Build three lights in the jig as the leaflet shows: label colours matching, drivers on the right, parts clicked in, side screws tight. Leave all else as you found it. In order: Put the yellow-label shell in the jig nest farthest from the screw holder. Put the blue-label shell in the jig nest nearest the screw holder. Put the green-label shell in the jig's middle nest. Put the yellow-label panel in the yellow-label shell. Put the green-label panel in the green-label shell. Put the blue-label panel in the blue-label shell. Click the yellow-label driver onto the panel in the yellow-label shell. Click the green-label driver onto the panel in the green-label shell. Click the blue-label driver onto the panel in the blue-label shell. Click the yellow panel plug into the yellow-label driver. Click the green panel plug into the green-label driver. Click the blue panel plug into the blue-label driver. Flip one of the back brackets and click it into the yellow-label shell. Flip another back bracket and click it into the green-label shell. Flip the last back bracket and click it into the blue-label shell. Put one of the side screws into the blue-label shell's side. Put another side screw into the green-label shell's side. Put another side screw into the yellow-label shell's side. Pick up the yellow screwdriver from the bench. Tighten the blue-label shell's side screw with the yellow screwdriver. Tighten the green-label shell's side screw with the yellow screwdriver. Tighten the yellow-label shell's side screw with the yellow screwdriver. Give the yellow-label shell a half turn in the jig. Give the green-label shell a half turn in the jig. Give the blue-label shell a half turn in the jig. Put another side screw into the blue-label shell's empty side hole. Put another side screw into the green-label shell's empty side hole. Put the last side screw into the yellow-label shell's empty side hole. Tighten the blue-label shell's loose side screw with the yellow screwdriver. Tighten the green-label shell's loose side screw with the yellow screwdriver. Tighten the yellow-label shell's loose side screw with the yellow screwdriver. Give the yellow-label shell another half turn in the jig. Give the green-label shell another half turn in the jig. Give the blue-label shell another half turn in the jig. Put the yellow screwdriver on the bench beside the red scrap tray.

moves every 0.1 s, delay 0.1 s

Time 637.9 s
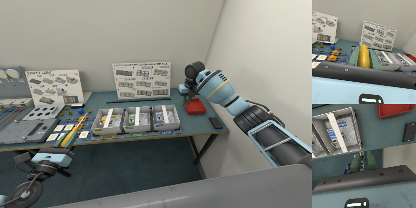C542 R547606375500600500599500515020e593573313 L406602322504500600600500496028e359557226 E492542

B527534520
B529536521
B530537521
B530538522
B530539522
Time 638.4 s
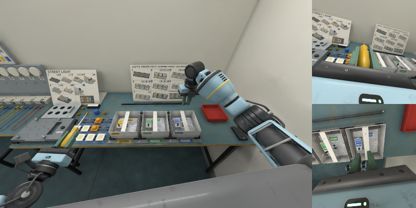C542 R547606375500600500599500515020e594573313 L406602322504501600600500496028e360557225 E492542

B530538522
B529537521
B528535520
B526533519
B524530517
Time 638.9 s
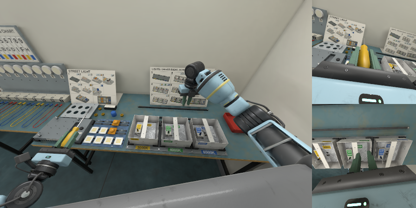C542 R548606375500600500599500515020e593573313 L406603322504501600600500496028e360557225 E492542

B522527515
B519523513
B516519512
B512515509
B508511506
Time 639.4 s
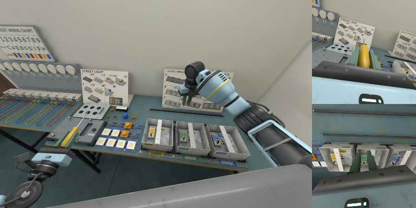C542 R548606375501600500599499515020e592573314 L406603322504501600600500496028e359557226 E492542

B505506503
hold
hold
hold
hold
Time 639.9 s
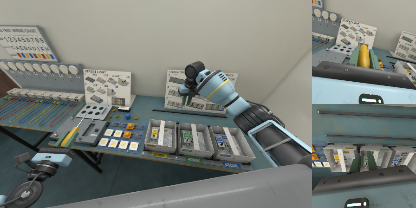C542 R547606375500600500599500515020e590573315 L406602322504500600600500496028e357557226 E492542

hold
hold
hold
hold
B500502500
B501506500
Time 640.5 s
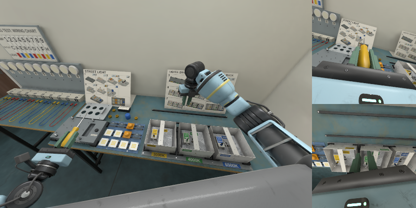C542 R547606375500600500599500515020e591573315 L406602322504500600600500496028e358557226 E492542

B503511500
B505517499
B506521499
B506525499
B507529500
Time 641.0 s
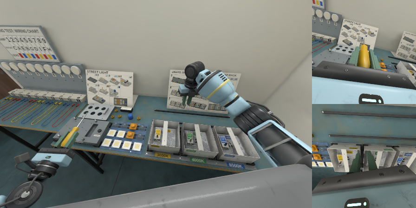C542 R547606375500600500599500515020e591573315 L406602322504500600600500496028e358557226 E492542

B508532500
B508534499
B509536499
B509537499
B509537499
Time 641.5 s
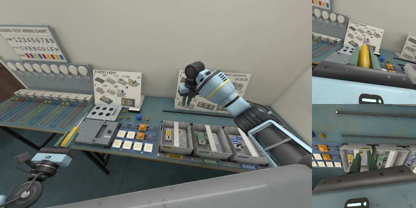C542 R547606375500600500599500515020e591573315 L406603322504500600600500496028e358557226 E492542

B509536499
B509534499
B508532499
B508530499
B507527499
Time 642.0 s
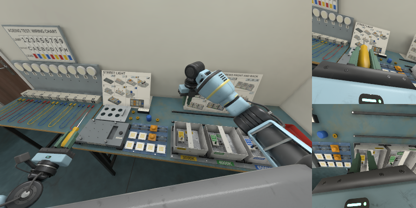C542 R548606375500600500599500515020e589573315 L406603322504501600600500496028e356557226 E492542

B505523500
B504518500
B503513500
B502508500
hold
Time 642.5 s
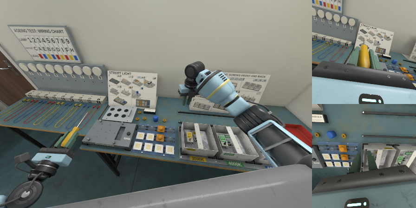C542 R548606375501600500599499515020e591573315 L406603322504500600600500496028e358557226 E492542

hold
hold
R511506491500502500494e517500493
R521513481500504500500e535499486
R530519473500506500500e544501478
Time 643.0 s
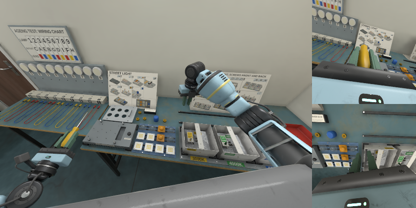C542 R549607374501600500599499514016e593573314 L406603322504500600600500496028e358557226 E492542

R535522470500506500500e544506473
R536522469500506501500
R536523468499507500500
R536521469500507500500
R536523469500506500500
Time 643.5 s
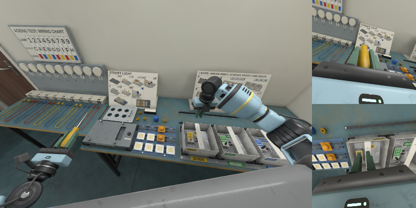C542 R569620356500600500600500501014e620576295 L406602322504500600600500496028e358557226 E492542

R536523469500506500500
R534521470500507500500
R529517475499506500500
R521513481499504500500
R511508490
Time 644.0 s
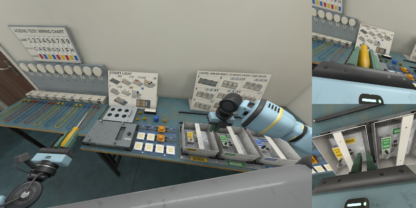C542 R586630342500600500599500490014e633573281 L406602322504500600600500496028e358557226 E492542

R504503497
hold
hold
hold
R501508498
R501516497500501501500
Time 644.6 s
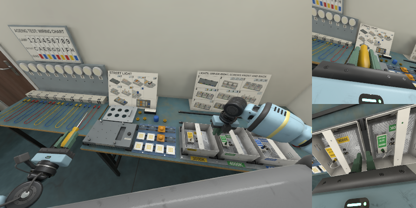C542 R589632339500600500599500488014e635572278 L406602322504500600600500496028e358557226 E492542

R501520498
R500520500
R500519500
R500516500
R500509500
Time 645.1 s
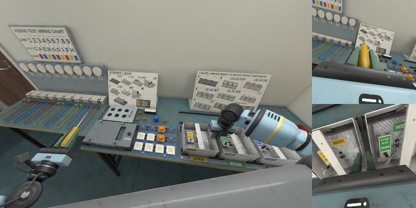C542 R589642338499600500599501488014e634575277 L406602322504500600600500496028e358557226 E492542

hold
hold
R500500500500500500486
hold
hold
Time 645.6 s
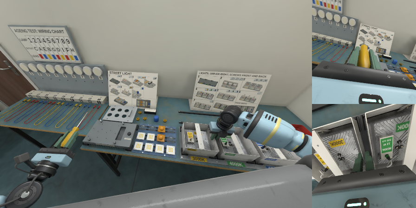C542 R589644338499600500599501488003e634576277 L406602322504500600600500496028e358557226 E492542

hold
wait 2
R501496500
R501491500
R502482500
R502473500
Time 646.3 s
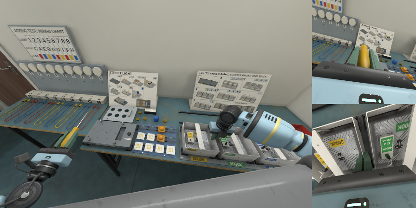C542 R589643338500600499599500488002e634576277 L406602322504501600600500496028e358557225 E492542

R502466500501500500500
R498463501
R499465501
R499470502500499502500
R499481508500489502500
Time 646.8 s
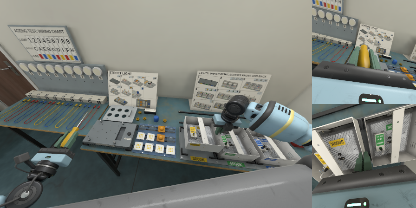C542 R589627338501600500599499488002e636570277 L406602322504500600600500496028e358557225 E492542

R499489517500478502500
R497495523500470502500
R494497527501466501500
R489498528501462501500
R484498528501458502500
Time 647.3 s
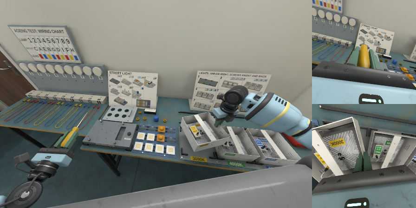C542 R588622347501600500595499531002e631571284 L406602322504501600600500496028e358557225 E492542

R478499526500455502500
R473499523500452501500
R467498519500450501500
R463498513500450501500
R461499505499450501500
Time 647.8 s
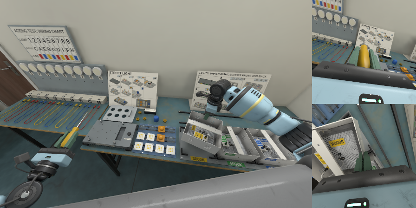C542 R576621361501600501537499593002e619574297 L406602322504500600600500496028e358557225 E492542

R461499498499449501500e482498515
R463498491499450501500e486497511
R466498485499452501500e489498508
R471498479498455500500e493499505
R476498476498457499500e496500503
